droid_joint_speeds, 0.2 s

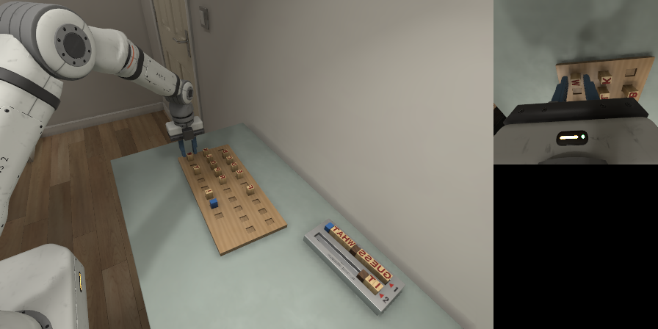R joints -42 49 80 0 51 135, 533 426 887, 0 0 -100, 100 -6 0, 29. Torso joints 511. Base. Camera 360 -267 1417, 39 65 -65, 87 -50 1

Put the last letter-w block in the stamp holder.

[0.00, 0.04, 0.01, 0.00, -0.04, 0.00, 0.75, 0.000, 0.000, 0.000, 0.00]
